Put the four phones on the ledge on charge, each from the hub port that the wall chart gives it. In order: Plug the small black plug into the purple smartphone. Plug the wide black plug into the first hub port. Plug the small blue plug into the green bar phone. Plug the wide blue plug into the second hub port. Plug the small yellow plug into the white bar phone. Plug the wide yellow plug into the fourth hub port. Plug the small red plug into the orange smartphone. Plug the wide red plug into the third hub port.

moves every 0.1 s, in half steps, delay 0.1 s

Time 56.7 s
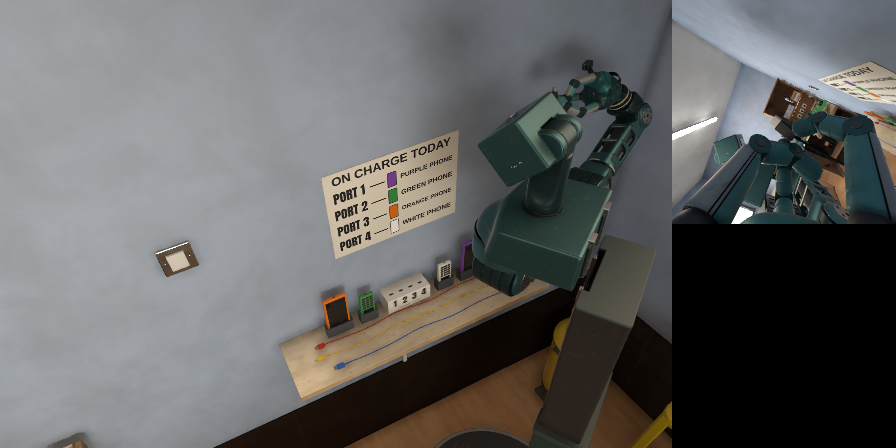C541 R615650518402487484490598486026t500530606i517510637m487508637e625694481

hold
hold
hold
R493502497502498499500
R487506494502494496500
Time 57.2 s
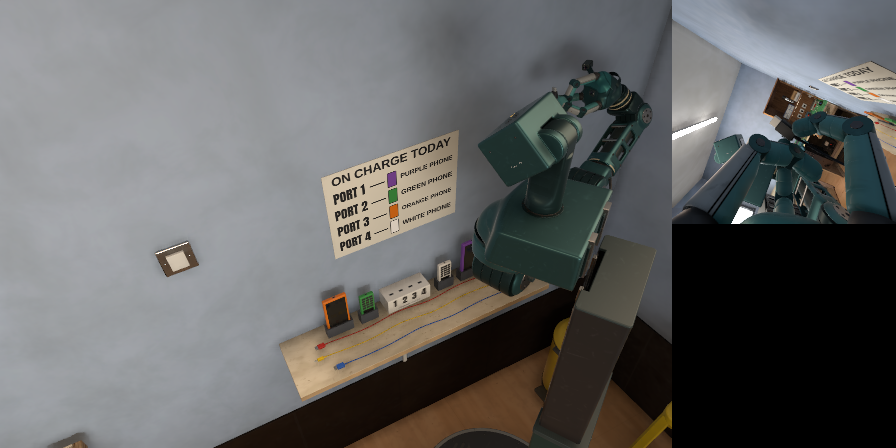C541 R615650518402487484490598486026t500530606i517510637m487508637e625694481

R480510491505492492500
R476512489505490490500
R470514486507488486500
R463516483511486483500
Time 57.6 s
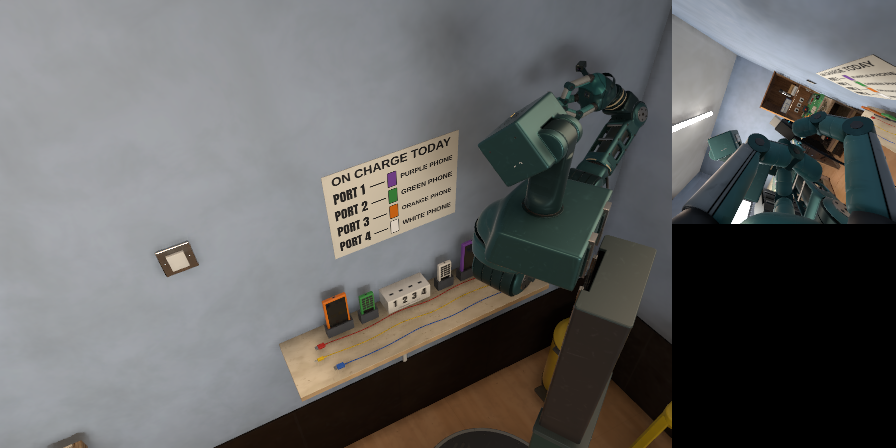C541 R612652517403493478495599488026t500530606i517510637m487508637e624695482

R455516479513484480500
R448514474515482479500
R435512470517482475500
R425512465520482472500
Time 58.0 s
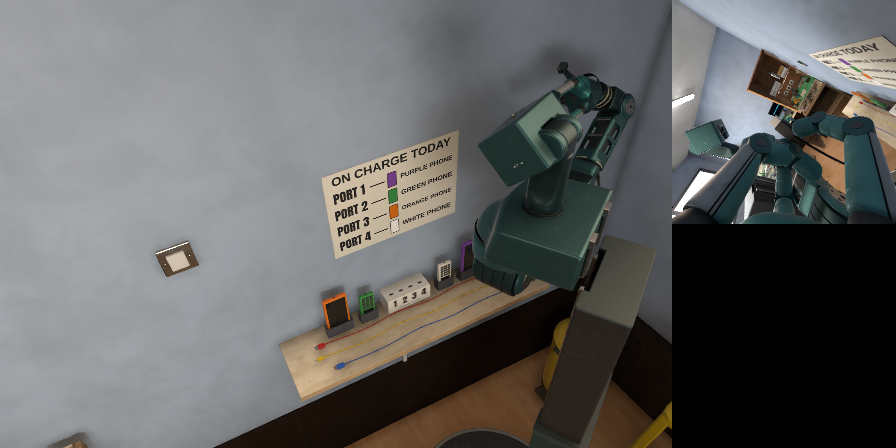C541 R603655512406509467510599497026t500530606i517510637m487508637e620697485

R411516458524484475500
R399522451525486479500
R392534448521490491500
R392544448514494500500
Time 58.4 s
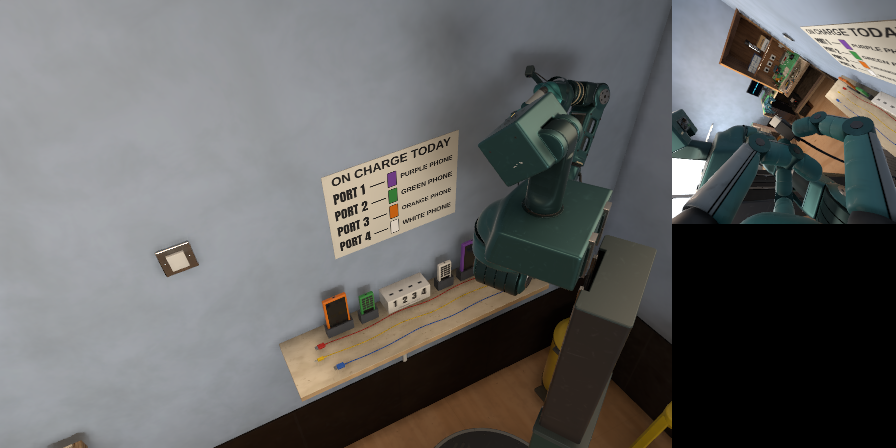C541 R585660503414531460527595516026t500530606i517510637m487508637e612705490

R395554449508496509500
R398560449503498512500
R402566452499498513500
R406572454497498509500
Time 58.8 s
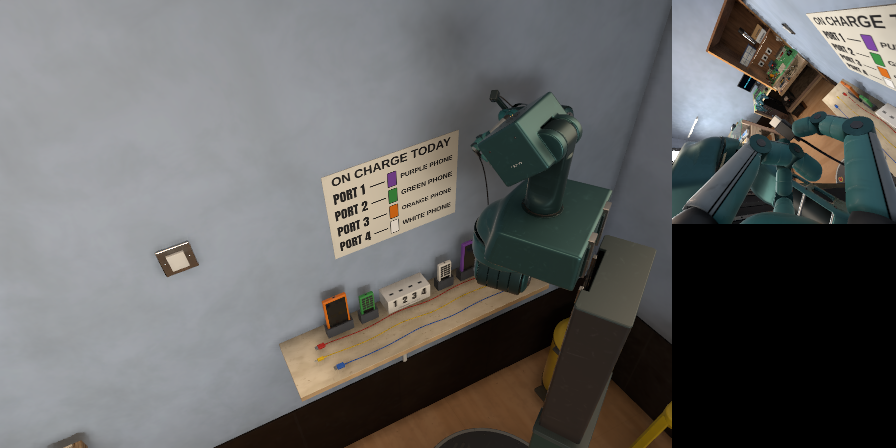C541 R562671493414532460524594524026t500530606i517510637m487508637e600726489

R408578457494500506500
R410580461494500502500
R411584462493500497500
R411586462495500492500
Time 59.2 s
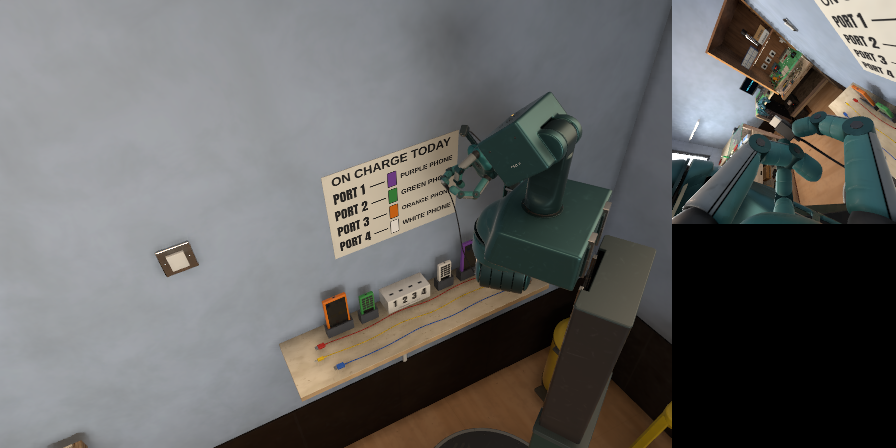C541 R545684484413528459520595522026t500530606i517510637m487508637e586746482

R411586462497500488500
R414586463500500486500
R416588462502502484500
R417590464502502482500
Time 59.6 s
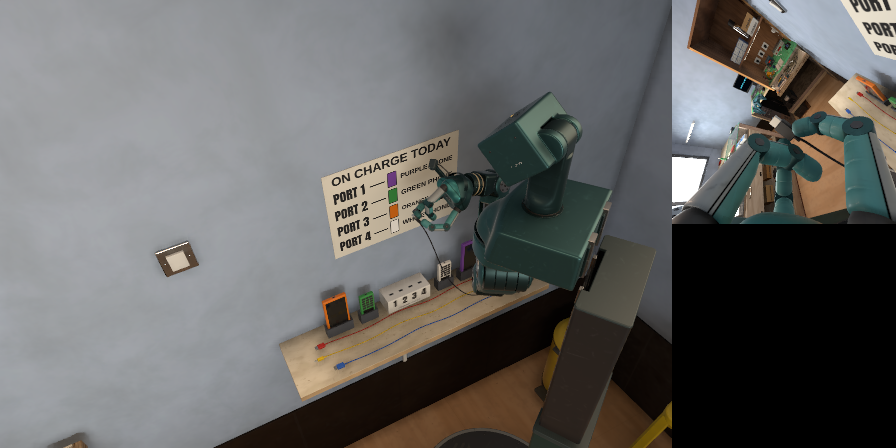C541 R526702476415532458526595519026t500530606i517510637m487508637e572759470

R418590462504502481500
R419592464504502481500
R419592464504502481500
R419594467504502481500
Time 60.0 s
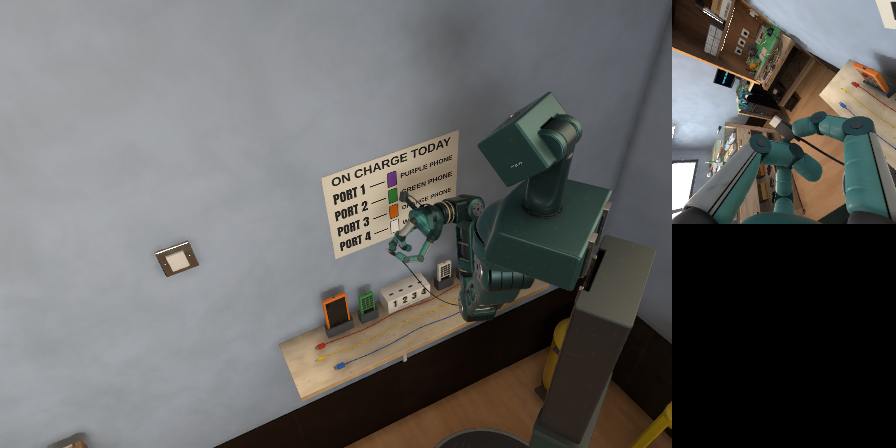C541 R507724467421545459540589522026t500530606i517510637m487508637e562768456

R419596467504502481500
R420596469504502481500
R424598468505500482500
R427600469507500481500
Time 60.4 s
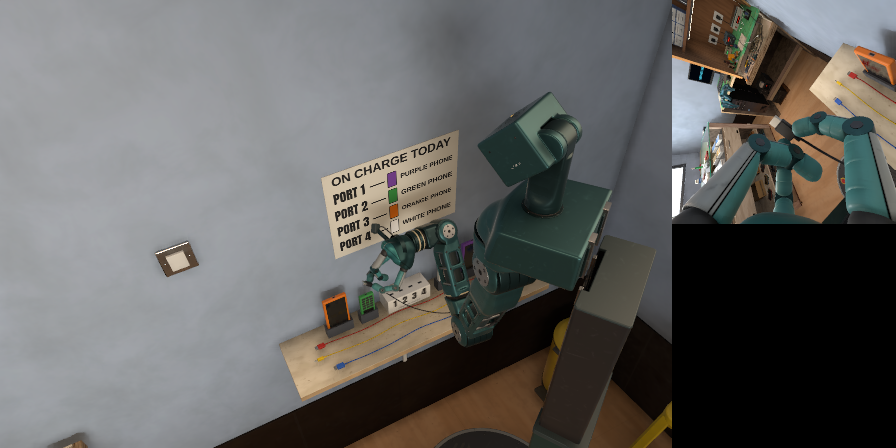C541 R490744459428557461552582524026t500530606i517510637m487508637e557773442

R432602468508502483500
R434604469508502483500
R440600470508500483500
R445596471511500483500
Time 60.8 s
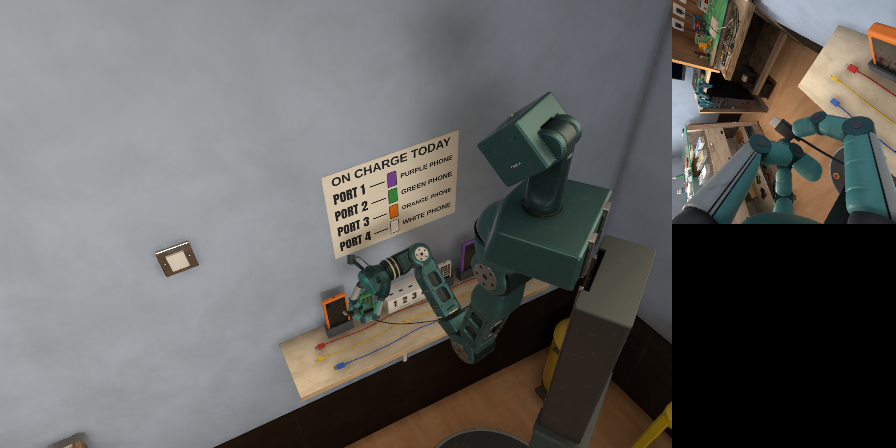C541 R476765453436567464562574528026t500530606i517510637m487508637e556774432

R448594472509500485500
R452590474510500486500
R454584477508500487500
R459578481508502487500
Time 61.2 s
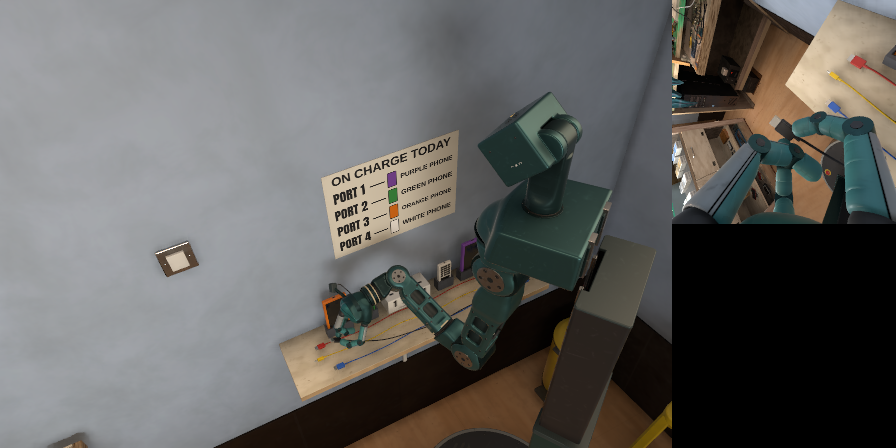C541 R465785446444576468569564533026t500530606i517510637m487508637e555775429

R463574483508502487500
R467570486508502490500
R471564488508504490500
R475558490507504488500
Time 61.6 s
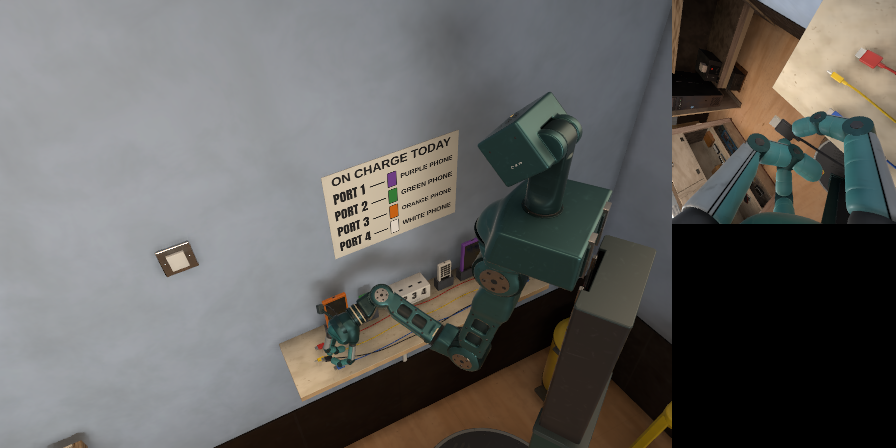C541 R458799443450582472574557536026t500530606i517510637m487508637e552774428

R478552493506504491500
R484546494505504492500
R492528495504502495500
hold
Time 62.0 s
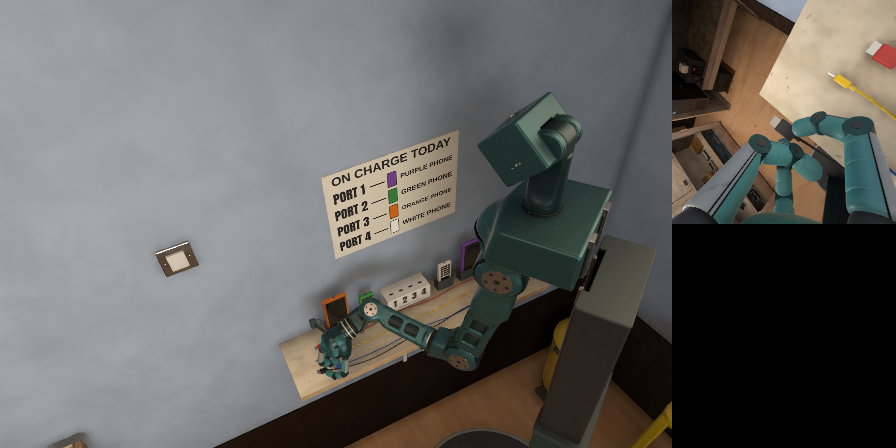C541 R452812441456587478579549536026t500530606i517510637m487508637e549774428

R500500500
hold
R500502500
R494516499502502496500
R491528497504502495500
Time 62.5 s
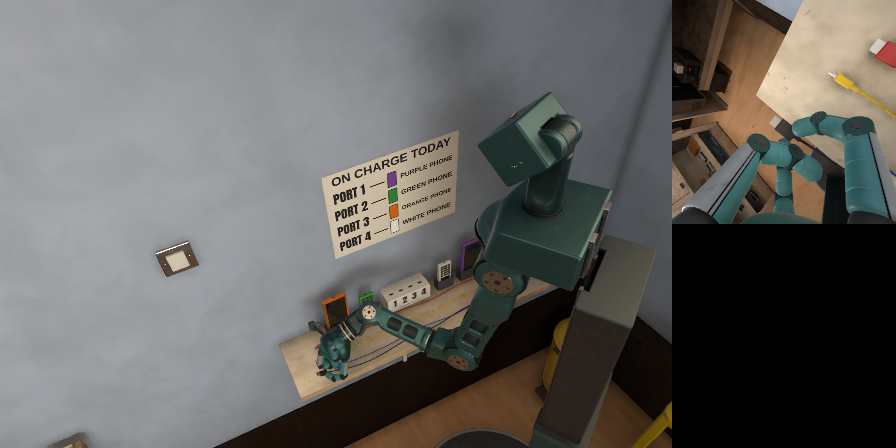C541 R452813441457588479580548537026t500530606i517510637m487508637e549774428

R490532495504502495500
R492526495504502495500
R493520497504502495500
R496516498
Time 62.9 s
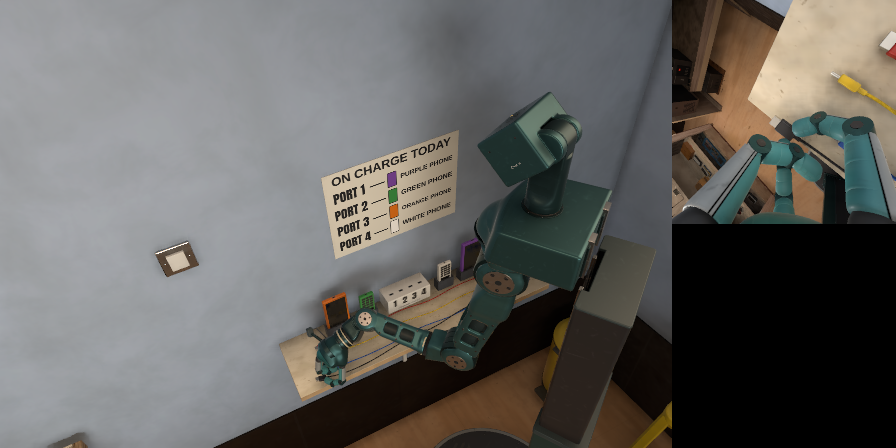C541 R450820440460590482582544537026t500530606i517510637m487508637e547774428

R499510498502500499500
hold
hold
hold
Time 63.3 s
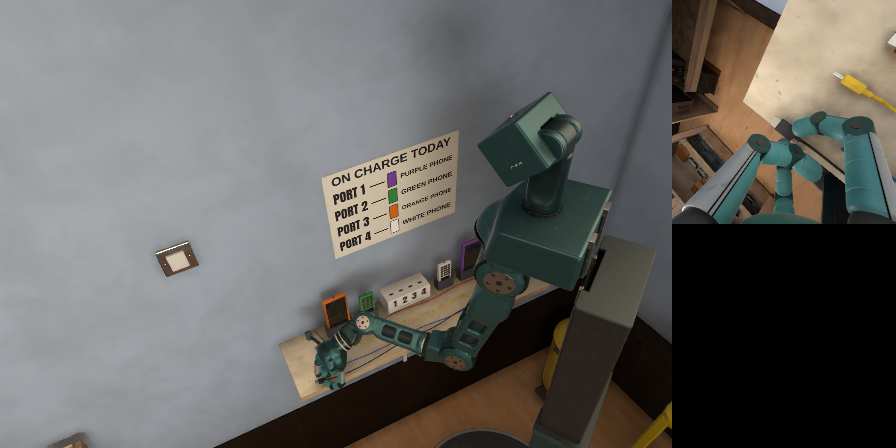C541 R450822440461591483583542537026t500530606i517510637m487508637e547773428

R501504502
R499510503
R498510501
R498508501
hold
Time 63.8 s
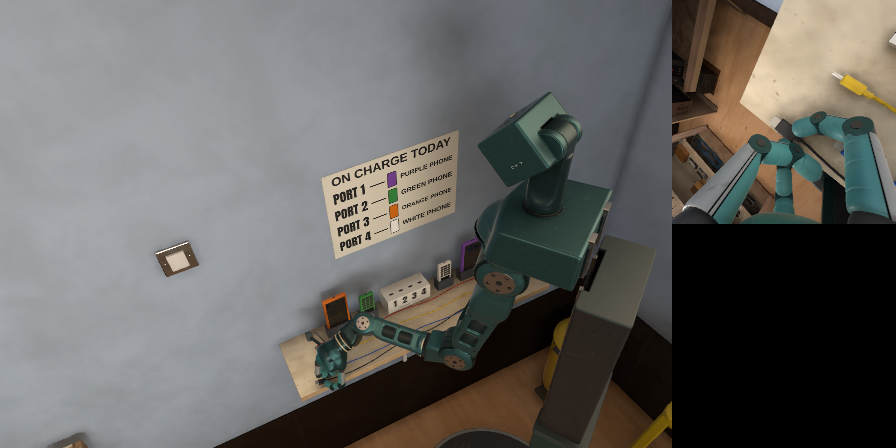C541 R450823440461591483583542537026t500530606i517510637m487508637e546773429

hold
hold
hold
hold
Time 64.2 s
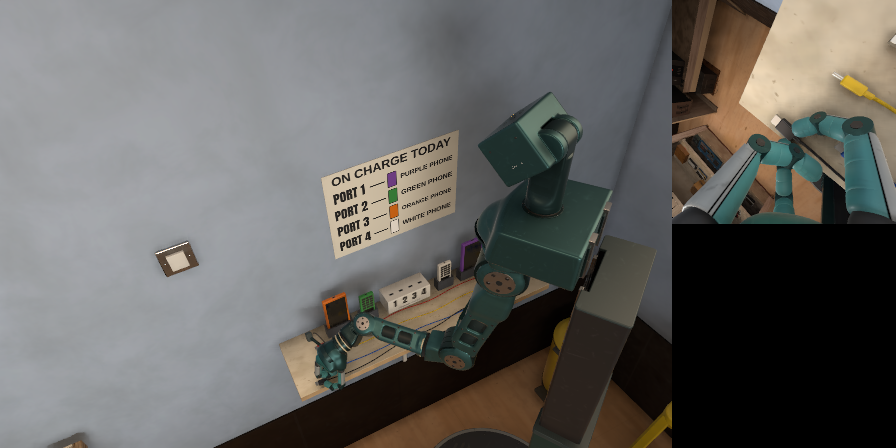C541 R450824440461591483583542537026t500530606i517510637m487508637e546773429

hold
R500502500i492495495m508496495
Ri497498498m503498498
Ri501500500m499500500
Rt500499500i501501500m499501500
Rt500498501i502501500m498501500
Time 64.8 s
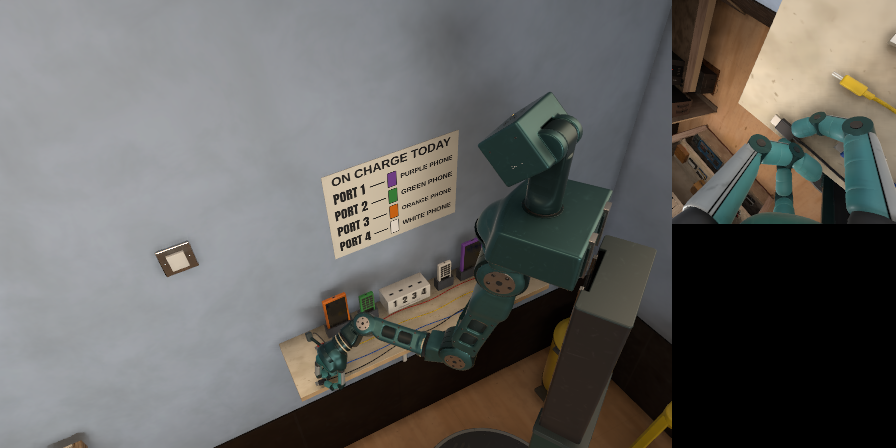C541 R450824440461591483583542537026t500530606i516509637m487508637e546773429

Rt500497501i503502500m497502500
Rt500487511i505503500m495503500
Rt500468522i509505500m491505500
Rt500460524i512507502m491505500
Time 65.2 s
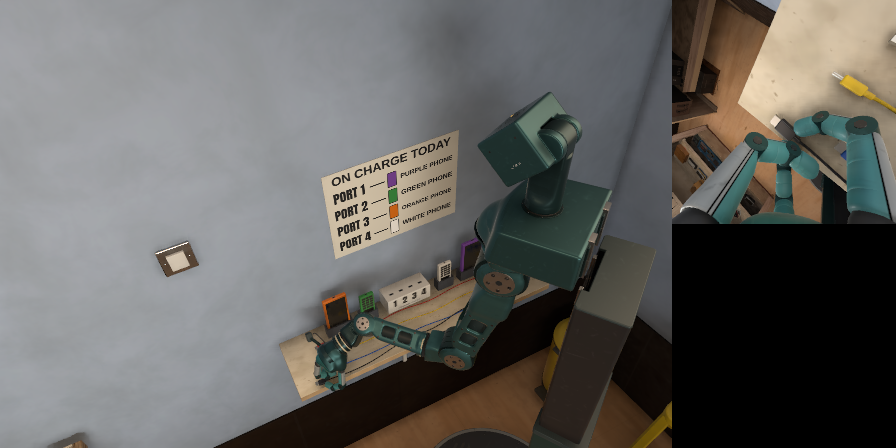C541 R450824440461591483583542537027t500527607i519511636m484509637e546773429

Ri511507503m495503500
Rt500480508i510506503m499500500
Rt500489504m502499500
Rt500493503i507504503m503498500
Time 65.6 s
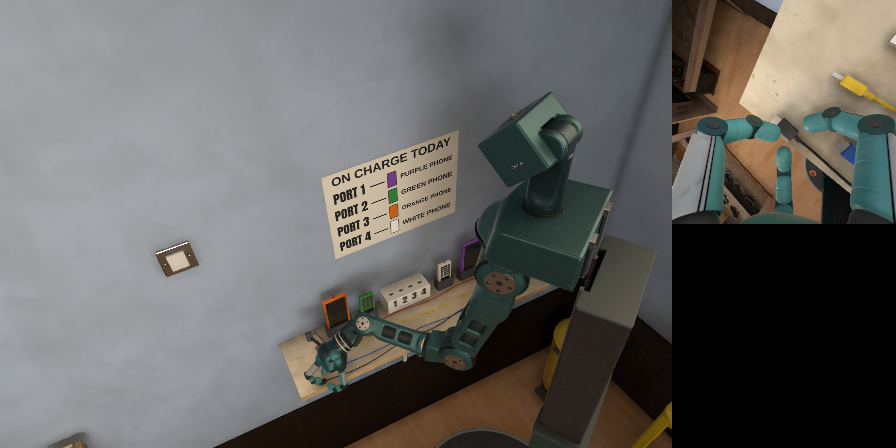C541 R450823440461591483583542537034t500484634i528516637m476514637e546773429

Rt500496501
Ri505503503
Ri505503503
hold
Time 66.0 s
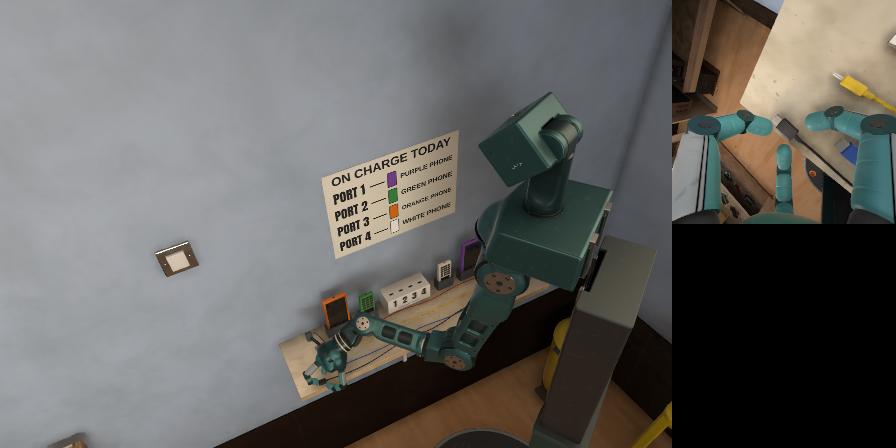C541 R450823440461591484583542537038t500476636i530517637m479512637e546773429

R501502502i499500501m502499500
R504484502t500502500i492496499
R507462503t500498500i494496499m501500499
R511434510503498501500t500502498i493496496m506497496
R520422516510496501500t500510494i487493491m514492490
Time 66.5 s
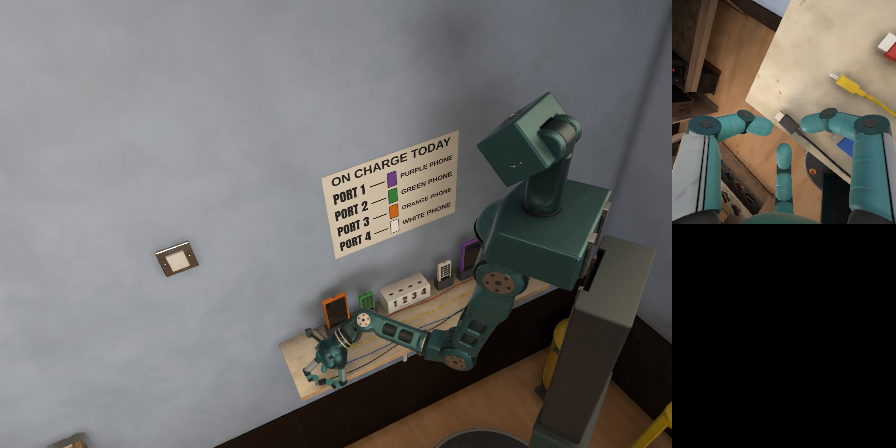C541 R450820441461591483583542537033t500477636i525515637m481511637e547774428

R532432531526490500500t500502501i496498500m500500501
R542456547539486498500i499499503
R545478554546482497500t500499501i499499501m498501502
R546490556546480494500t500499501i500500502m497502502
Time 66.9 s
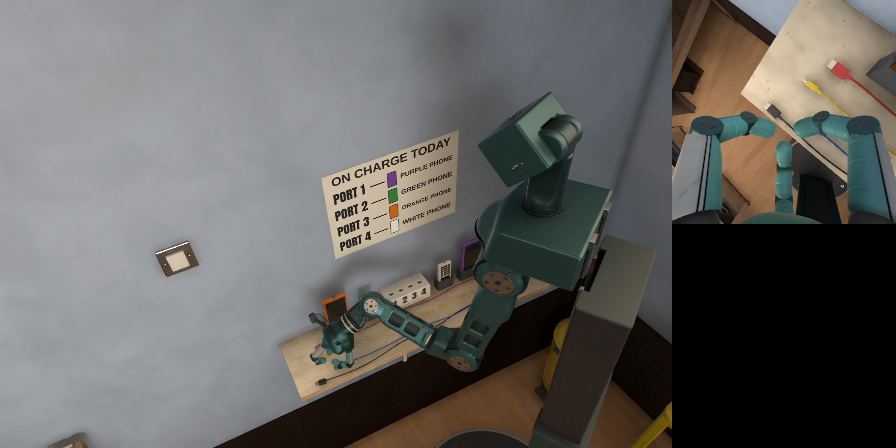C541 R458806449462592500579533551024t500479636i519511636m484509635e550774428

R549498557545480492500i500500501
R552500557545480492500
R552504554545480488500
R552504554543480486500
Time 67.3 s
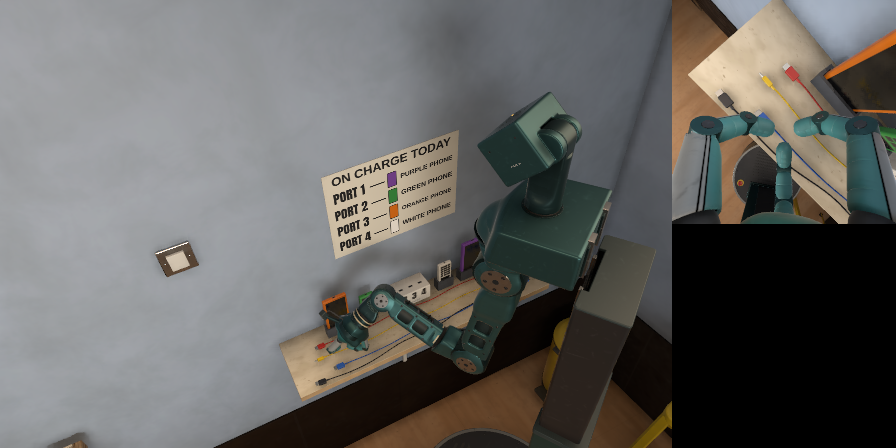C541 R468805462464590525571509570025t500479636i518511636m482510636e554775426

R553506556542478484500
R556506557543478482500
R559506554541478478500
R560504552538476478500
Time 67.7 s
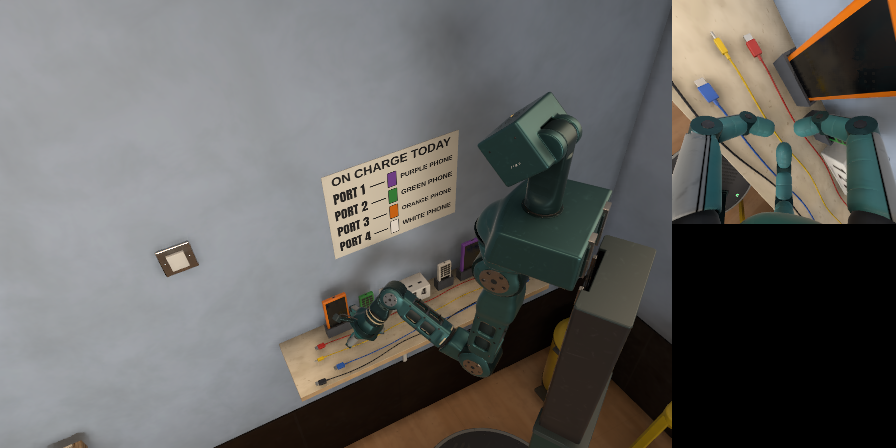C541 R480806474469583547558477578025t500479637i518511636m482510636e559775424

R562506551536476474500
R563506550535476473500
R565506548533476469500
R565506546531476468500
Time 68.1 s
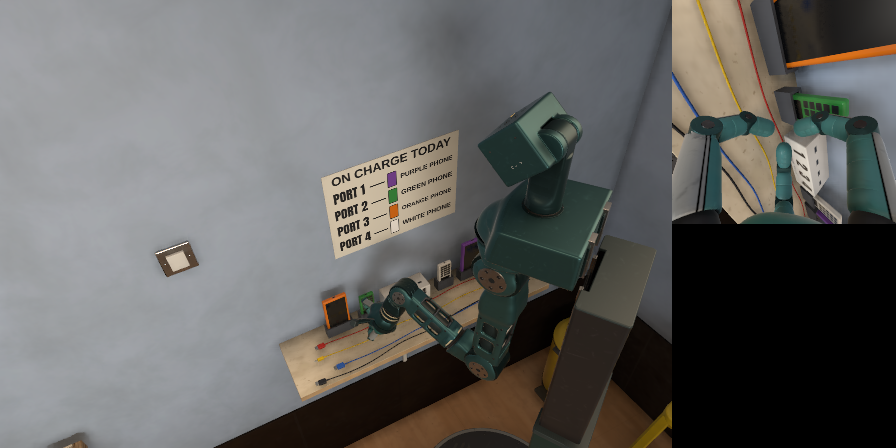C541 R494807485473574562537448577025t500479637i518511636m482510636e563776422

R567504545528476465500
R569504543526476464500
R571502542523476461500
R571504540519476459500
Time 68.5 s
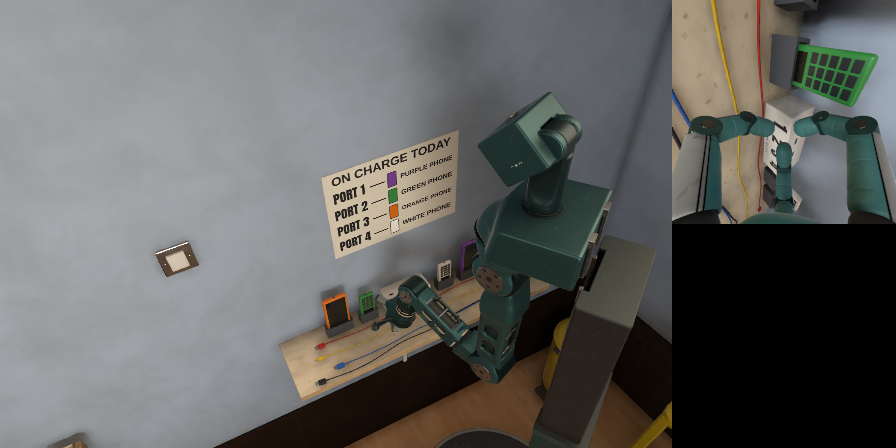C541 R508808495478566572507428569025t500479637i518511636m482510636e565776420

R572504537516476459500
R573504536513476458500
R574504533509478456500
R576504532506478453500
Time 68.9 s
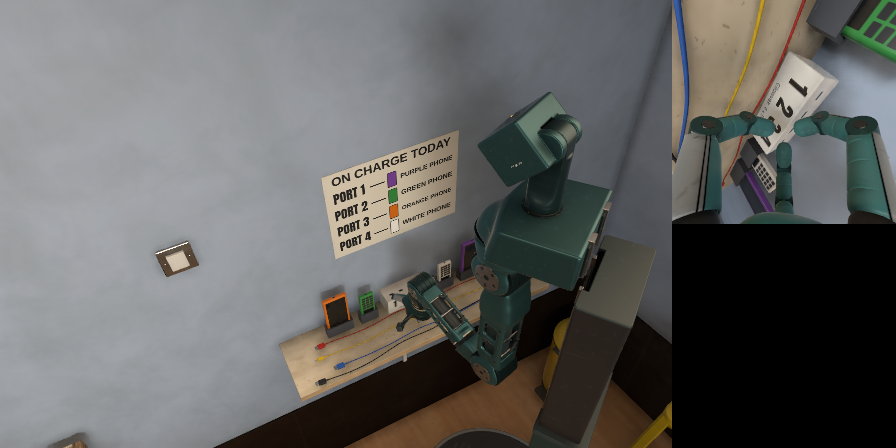C541 R522808502483564575477424560025t500479637i518511636m482510636e566776418

R575504530501478454500
R575504530498480453500
R575506527494480454500
R574504526489482454500
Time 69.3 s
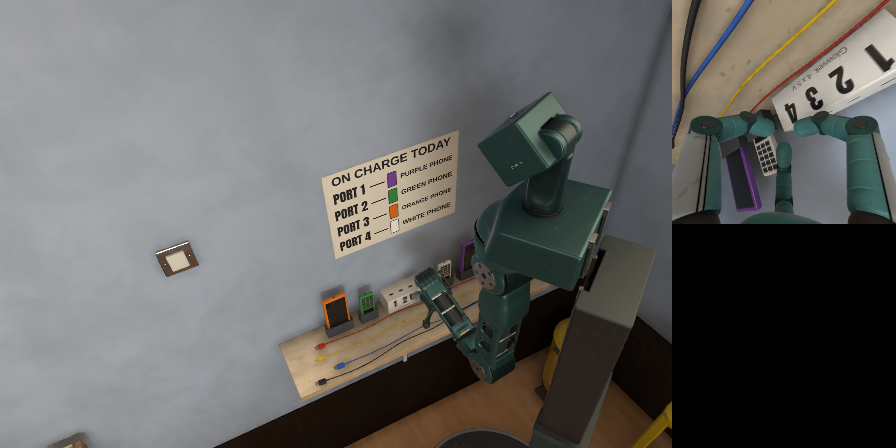C541 R538809508492567574444436553025t500479637i518511636m482510636e565776419

R575504523486482457500
R574504519483482456500
R573502517479484456500
R572502515476486459500
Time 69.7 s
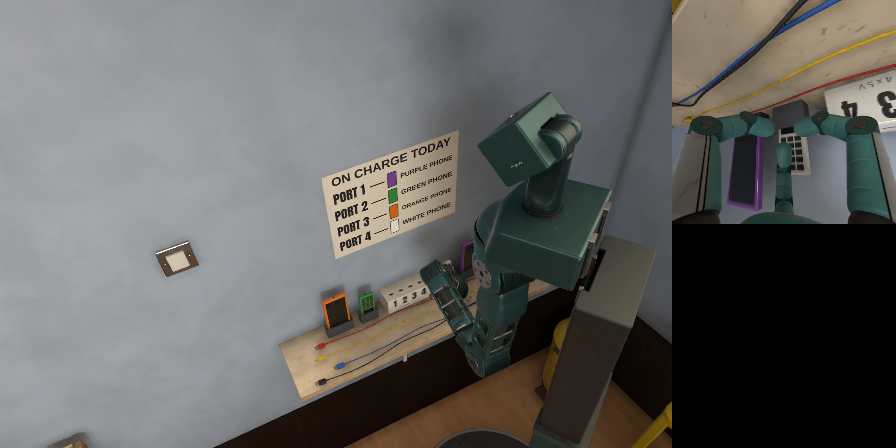C541 R557811513507576565418467547025t500479637i518511636m482510636e563776423

R572500515470486462500
R573500512467488464500
R570498512464490466500
R566496510462490470500
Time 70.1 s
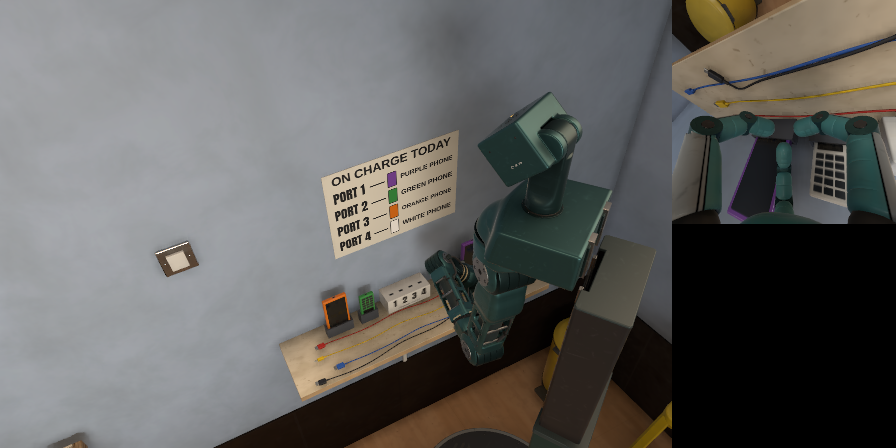C541 R573811515523585548409500542025t500479637i518511636m482510636e561775431

R565494508459492474500
R563494509455496479500
R559492510454500485500
R553494508454502492500
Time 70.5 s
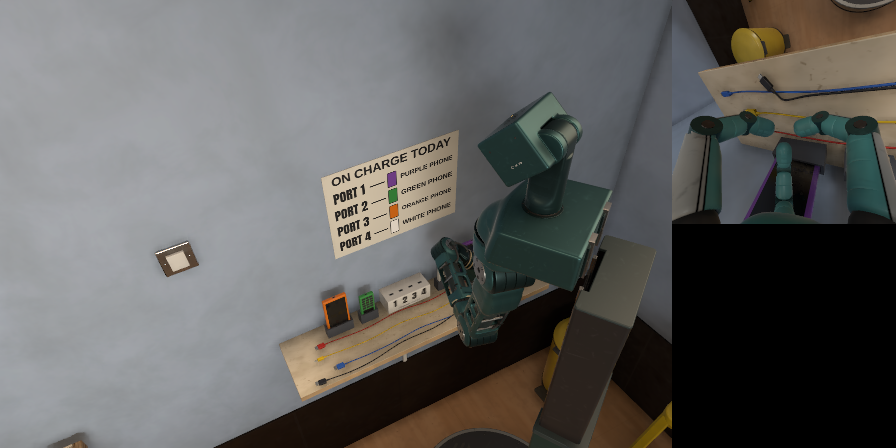C541 R587810516536591522410528533025t500479637i518511636m482510636e560773443

R544500502460506497500
R536506496466512503500
R527516487476514504500
R520526482485514503500
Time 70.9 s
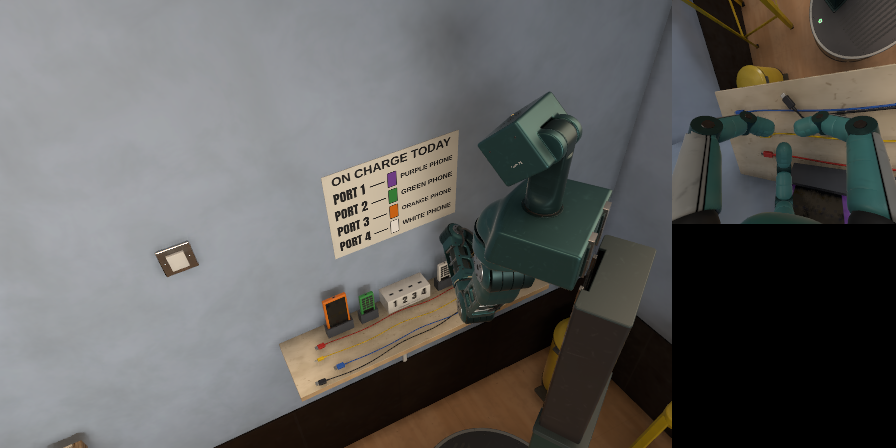C541 R596811516536593494412537529025t500479637i518511636m482510636e562767457

R510522486
R502510496498504501500
hold
hold
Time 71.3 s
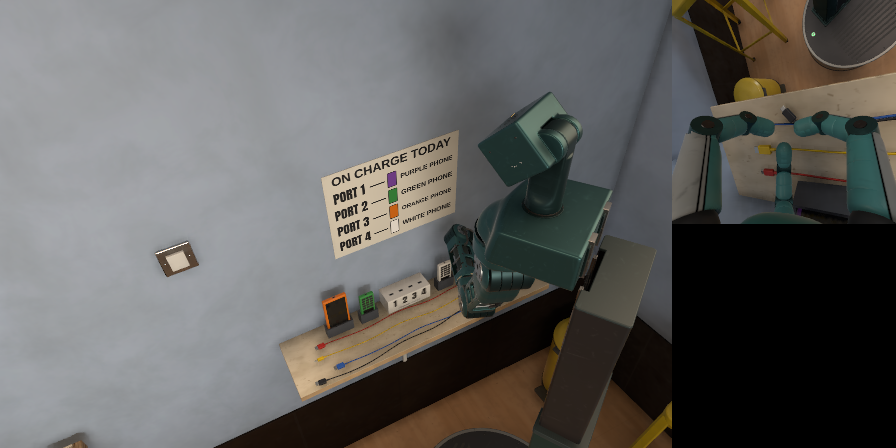C541 R598814513535593487413537531025t500479637i518511636m482510636e563766460

R502510496
R505518492
R503516493
hold
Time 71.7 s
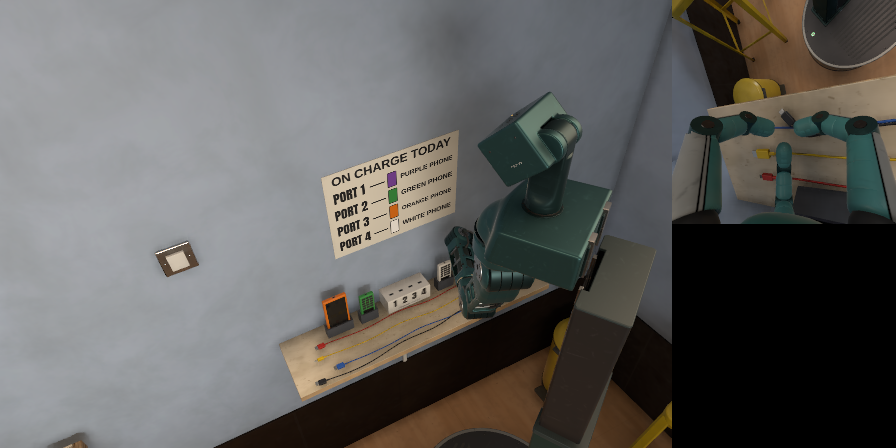C541 R598817512535593487413537532025t500479637i518511636m482510636e564766460

R500500500
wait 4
R511510495t500501499i499499499m501499499
R521522491t500504498i495497497m505497497
R524528489t500501499i499499499m502499499
